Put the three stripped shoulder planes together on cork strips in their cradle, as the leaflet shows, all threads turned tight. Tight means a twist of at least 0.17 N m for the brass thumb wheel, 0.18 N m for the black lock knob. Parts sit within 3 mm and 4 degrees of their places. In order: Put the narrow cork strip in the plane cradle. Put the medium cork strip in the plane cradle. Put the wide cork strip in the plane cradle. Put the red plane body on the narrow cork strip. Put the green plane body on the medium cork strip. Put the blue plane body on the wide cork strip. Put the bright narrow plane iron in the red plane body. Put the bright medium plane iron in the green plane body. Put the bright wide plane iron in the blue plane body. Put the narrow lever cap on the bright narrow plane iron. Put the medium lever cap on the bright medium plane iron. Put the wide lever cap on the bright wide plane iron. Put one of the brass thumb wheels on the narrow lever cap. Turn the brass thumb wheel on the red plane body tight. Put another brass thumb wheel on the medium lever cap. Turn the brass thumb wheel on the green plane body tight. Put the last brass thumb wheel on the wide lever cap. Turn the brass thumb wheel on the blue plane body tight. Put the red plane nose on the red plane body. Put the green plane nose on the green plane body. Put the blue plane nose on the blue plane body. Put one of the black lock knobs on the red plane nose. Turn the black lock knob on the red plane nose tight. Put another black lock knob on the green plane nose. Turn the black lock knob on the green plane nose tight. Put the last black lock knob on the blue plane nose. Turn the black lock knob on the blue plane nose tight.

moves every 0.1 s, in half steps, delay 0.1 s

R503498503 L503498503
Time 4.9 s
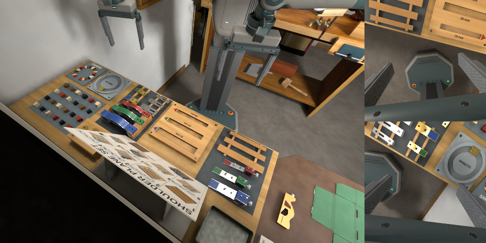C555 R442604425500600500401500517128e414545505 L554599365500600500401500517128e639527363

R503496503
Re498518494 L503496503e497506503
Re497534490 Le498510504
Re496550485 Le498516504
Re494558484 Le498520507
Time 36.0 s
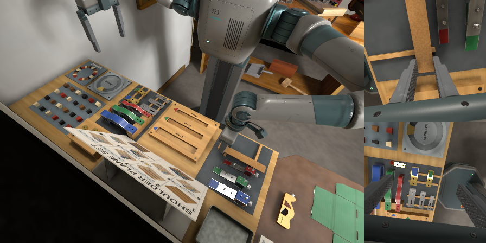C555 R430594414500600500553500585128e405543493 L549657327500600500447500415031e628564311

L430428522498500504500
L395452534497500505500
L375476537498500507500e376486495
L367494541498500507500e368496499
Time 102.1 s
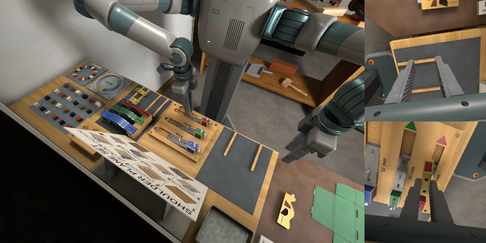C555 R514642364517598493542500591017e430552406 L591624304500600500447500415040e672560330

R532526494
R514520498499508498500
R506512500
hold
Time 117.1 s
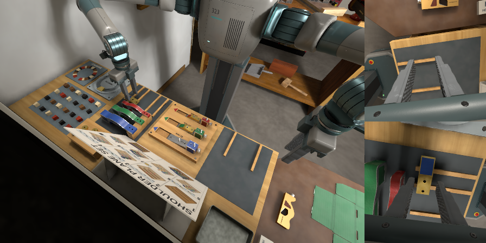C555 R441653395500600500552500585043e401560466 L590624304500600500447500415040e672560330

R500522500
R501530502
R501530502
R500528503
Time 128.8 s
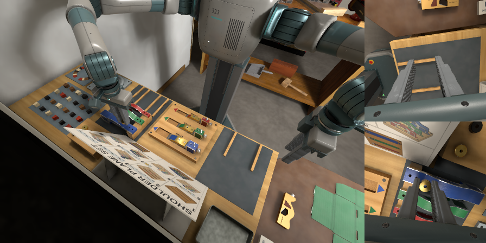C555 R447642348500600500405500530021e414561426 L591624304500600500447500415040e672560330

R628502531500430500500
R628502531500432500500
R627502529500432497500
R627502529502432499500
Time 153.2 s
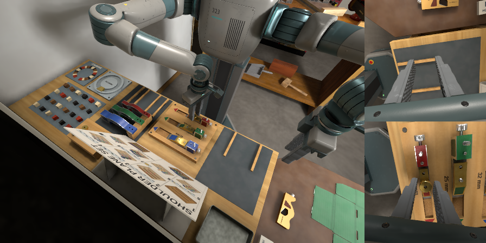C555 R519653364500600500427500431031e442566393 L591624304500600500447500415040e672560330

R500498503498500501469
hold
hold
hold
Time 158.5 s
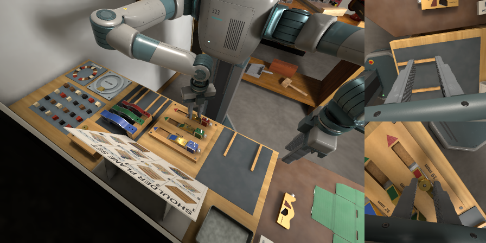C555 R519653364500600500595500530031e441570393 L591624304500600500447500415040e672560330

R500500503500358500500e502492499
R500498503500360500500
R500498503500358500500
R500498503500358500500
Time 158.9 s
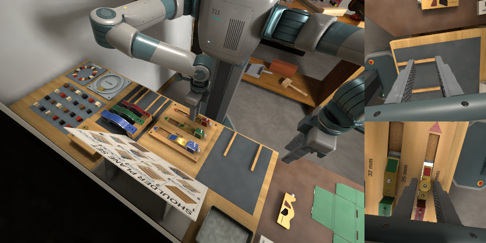C555 R519653364500600500541500591031e441569393 L591624304500600500447500415040e672560330

R500498503500358500500e503494497
R500498503499358498500
R498498501499358498500
R500500503500358500500
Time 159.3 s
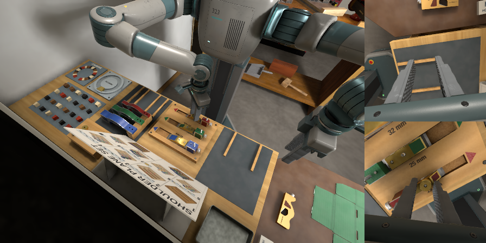C555 R519653364500600500459500591031e441567393 L590624304500600500447500415040e672560329

R500500503500358500500e502494499
R500498503500358500500
R500498503500358500500
R500498503498358501500
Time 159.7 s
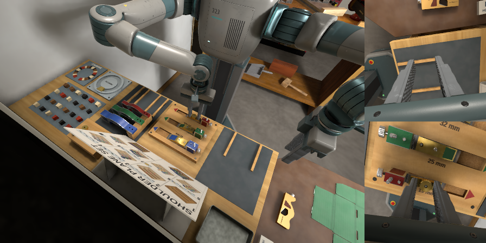C555 R519653364500600500404500529031e441567393 L591624304500600500447500415040e672560330

R500498503498358501500
R500498503500366500500e502494499
R500498503500406500500
R498498501500452500500
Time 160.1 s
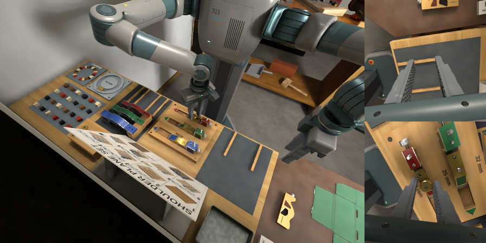C555 R519653364500600500414500448031e442566392 L591624304500600500447500415040e672560330

hold
hold
hold
R500498503500500500469
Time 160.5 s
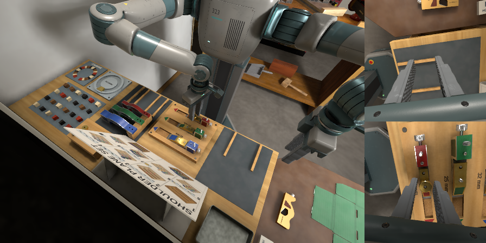C555 R519653364500600500427500431031e442565392 L591624304500600500447500415040e672560330

hold
hold
hold
R500498503500508500500
R500498503500546500500
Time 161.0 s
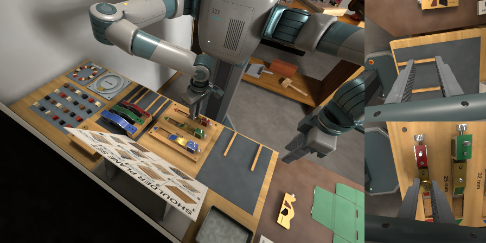C555 R519653364500600500427500431021e442565392 L591624304500600500447500415040e672560330

R500498503500592500500
R500498503500626500500
R500498503500640500500e500502500
R500498503500644500500
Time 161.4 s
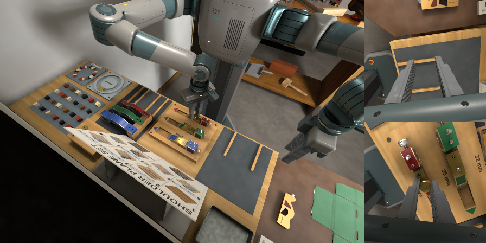C555 R519653364500600500405500468021e442566393 L590624304500600500447500415040e672560330

R500498503500644500500
R501498504500644500500
R503498503500642500500
R503498503500642500500e502504499
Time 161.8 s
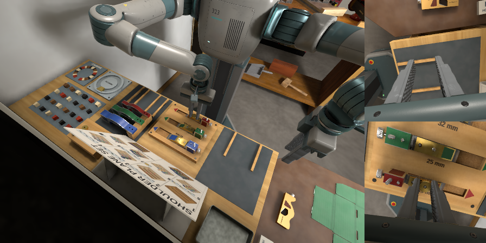C555 R519653364500600500414500550021e441567393 L590624304500600500447500415040e672560330

R503500503500642500500
R503500503499644498500
R504498502499644498500
R504498502499644498500
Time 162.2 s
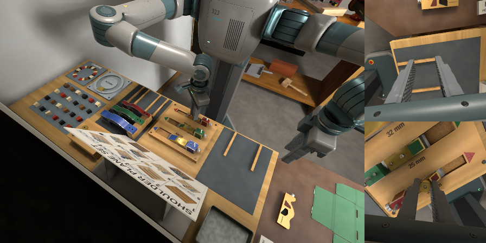C555 R519653364499600500481500598021e441567393 L590624304500600500447500415040e672560330

R503498500499644498500e502506499
R503498500499644498500
R503498500499644498500
R503498500499642498500
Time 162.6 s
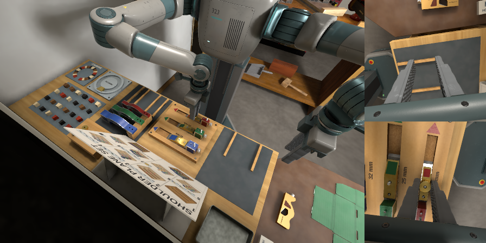C555 R519653365499600500562500579021e441568393 L590624304500600500447500415040e672560330

R503498500499642498500e498510501
R503498500499644498500
R503498500499644498500
R502498499500644500500e500508500
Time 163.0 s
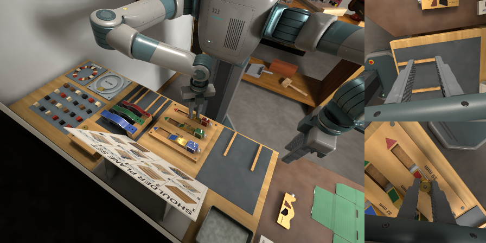C555 R519653365500600500600500506021e441570393 L591624304500600500447500415040e672560330

R502498499500636500500
R501498502500598500500
hold
R503498503499518498500
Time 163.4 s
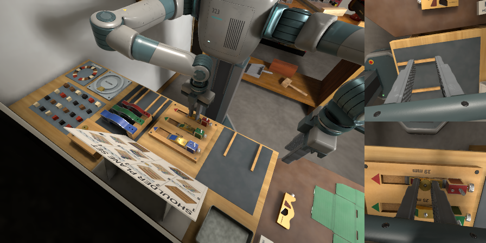C555 R519653364500600501575500434023e441571393 L590624304500600500447500415040e672560330

hold
R501498502
R501498502500500500515
hold
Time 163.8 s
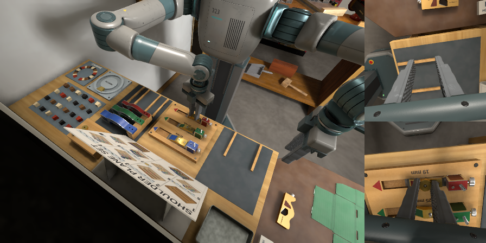C555 R519653364500600500570500428022e441572393 L591624304500600500447500415040e672560330

hold
hold
R498498501
R491488502499502498500
R480476501499508498500
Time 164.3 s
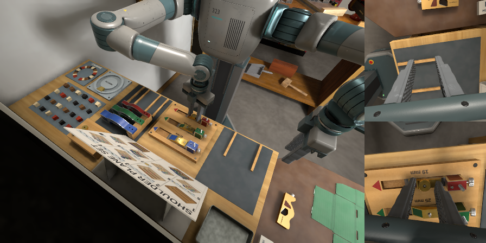C555 R519653364500600500570500428037e441571393 L591624304500600500447500415040e672560330

R456468500500518500500
R430466501500530500500
R401470500500542500500
R378472498500552500500
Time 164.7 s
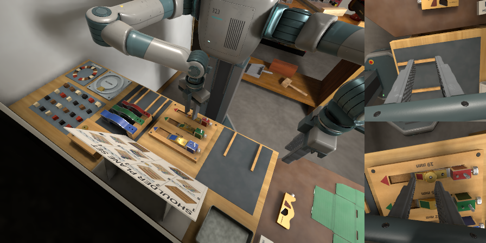C555 R513649364500600500563500422037e436569397 L591624304500600500447500415040e672560330

R364478497500558500500e424482587
R360482498500562500500
R358488496501562502500
R360490495500562503500
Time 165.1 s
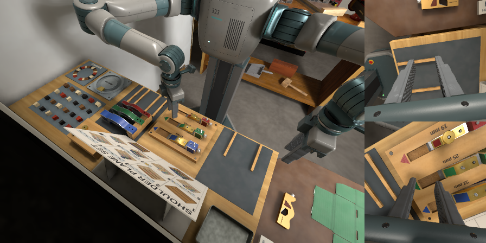C555 R491645363501600500534500406037e422566412 L590624304500600500447500415040e672560330

R359492493500562503500
R359492493498562501500
R359492491500562500500
R359492485500564500500
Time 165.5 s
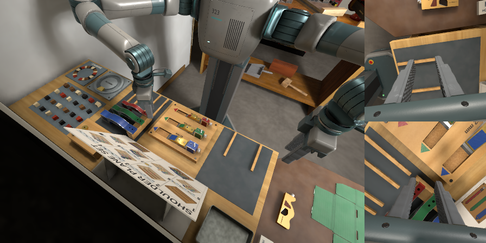C555 R467644361500600500498500400037e413566426 L591624304500600500447500415040e672560330

R361490478500566500500e483496538
R364490468500570503500
R372486451500572503500
R387486433500572503500
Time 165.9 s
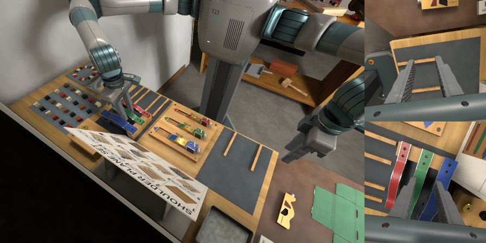C555 R443642356501600500459501409037e409565434 L590624304500600500447500415040e672560330

R412490420498566501500
R438496417500556503500
R462510430500542503500
R479520447500530503500
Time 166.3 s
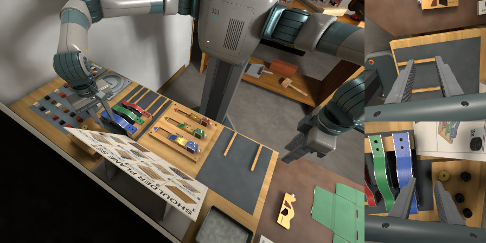C555 R426641344501600501427501432037e412566428 L590624304500600500447500415040e672560330

R488524471
R496522485497508503500
hold
hold
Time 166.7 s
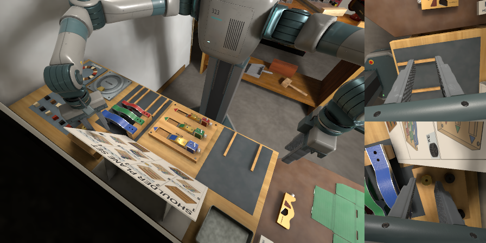C555 R423644336500600501418501443037e416568421 L591624304500600500447500415040e672560330

R500500503
hold
hold
R500506500
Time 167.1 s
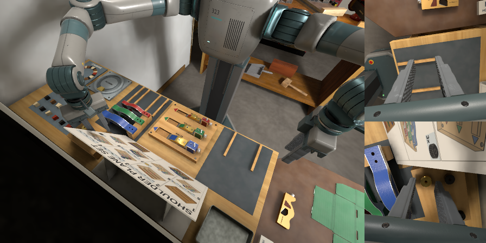C555 R423645336500600500418500443037e415569421 L591624304500600500447500415040e672560330

R500512497500498500500
R500518497
R502520499
R501518502
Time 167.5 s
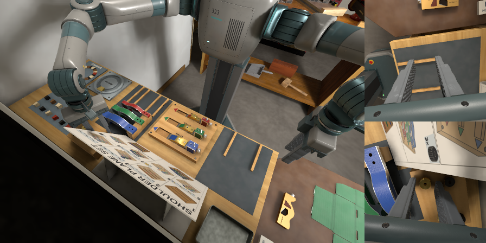C555 R423648336500600500418500442037e416570421 L591624304500600500447500415040e672560330

R500514503
R500508503
hold
hold
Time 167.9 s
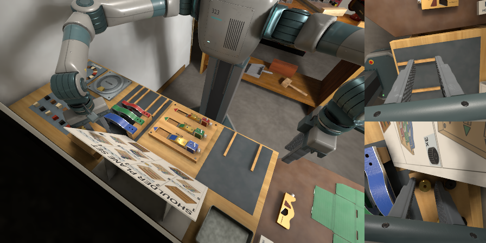C555 R423650335500600500418500442037e416571420 L590624304500600500447500415040e672560330

hold
R500498503500500500463
hold
hold
hold
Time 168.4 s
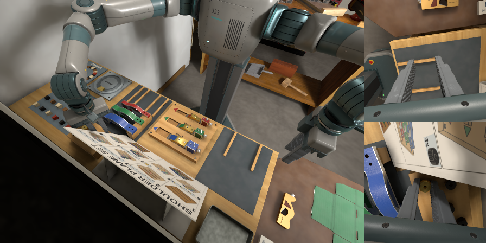C555 R423650335500600500418500442021e416571420 L591624304500600500447500415040e672560330

R501496504
R501484504499498498500
R503470510499494498500
R510458528500480500500
R521454550500460500500
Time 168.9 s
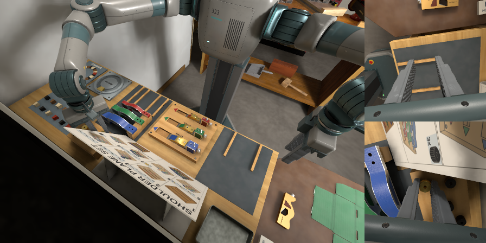C555 R424647336500600500420500441021e416570421 L590624304500600500447500415040e672560330

R536462574500432500500e471476556
R549478587502410499500e471482559
R557492577502392499500
R558498556502382499500
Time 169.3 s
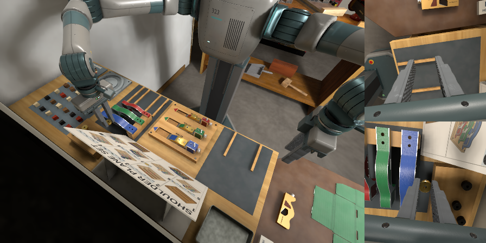C555 R430642348499600499450499413021e411566430 L591624304500600500447500415040e672560330

R560500534502376499500
R559500521502376499500
R560498515502376499500
R559498511500376500500e507502484
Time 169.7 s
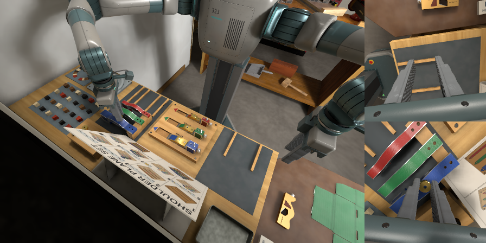C555 R440642354500600500521500402021e409566433 L590624304500600500447500415040e672560330

R557498509500376500500e510500478
R558500506499376498500e510500478
R558500504499376498500
R557498502499378498500
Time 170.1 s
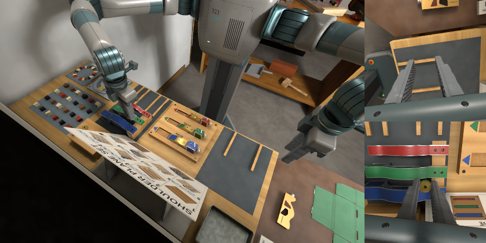C555 R450642355500600500581500442021e410566431 L591624304500600500447500415040e672560330

R555498501500378500500
R557498499500378500500
R558498498500376500500e517504467
R558498498500376497500e520498465
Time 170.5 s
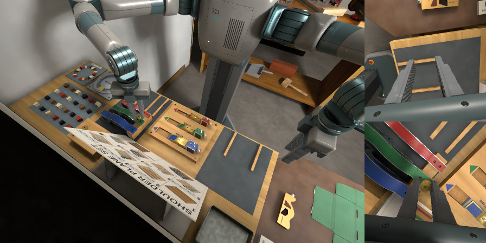C555 R460642355500600500599500511021e413567426 L590624304500600500447500415040e672560330

R557498496500376497500
R556498498500376500500
R557498496500376500500
R557500496500376500500
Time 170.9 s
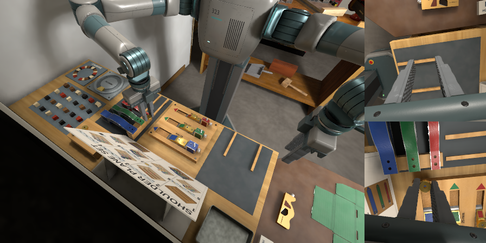C555 R470642354500600500566500575021e416567421 L591624304500600500447500415040e672560330

R556500495499376498500
R556500495499376498500e526504462
R556500495499376498500e527502461
R556498495500376500500e529500460 Le495498497
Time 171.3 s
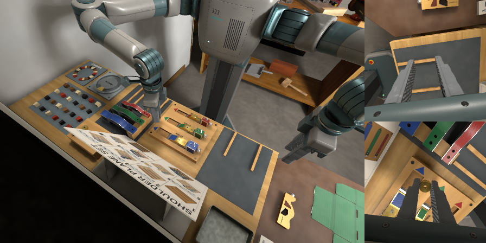C555 R479642353500600500497500600021e420568415 L591624304500600500447500415040e672560330

R556500495500376500500e529502463
R556502495499376498500
R556500495499376498500
R557500496499376498500
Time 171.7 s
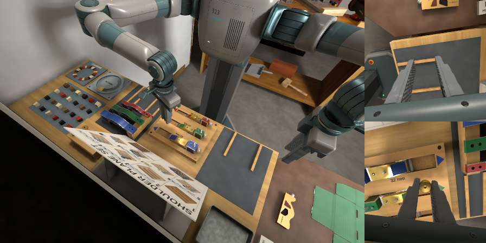C555 R489643351500600500431500572021e425568408 L591624304500600500447500415040e672560330

R557502496498378501500
R557504494498378501500
R557506494498376501500e536506462
R556506495500378500500e537504463 Le495498497
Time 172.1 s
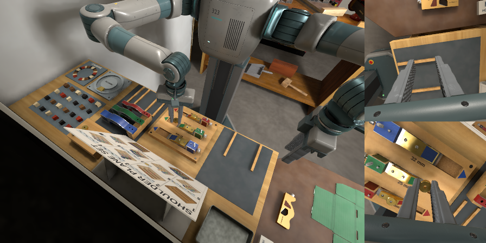C555 R499643350500600500400500507021e431569402 L591624304500600500447500415040e672560330

R550508497500388500500e535502468
R543510498499402498500 Le496504498
R534508497499420498500
R527508498499438498500
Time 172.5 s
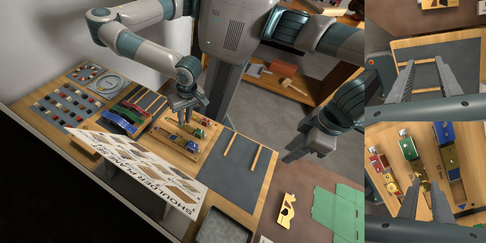C555 R508645349500600500417500445021e436570397 L591624304500600500447500415040e672560330

R518514500500458500500
R511512501500474500500
hold
hold
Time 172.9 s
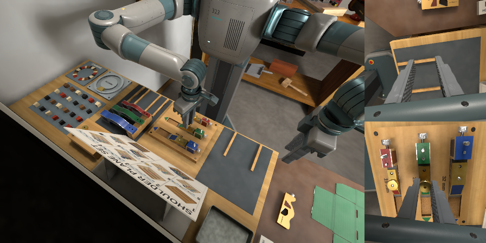C555 R511647349500600500433500426021e439571394 L591624304500600500447500415040e672559330

hold
hold
R500506503500492500500
R500514503500488500500
R501518504500488500500
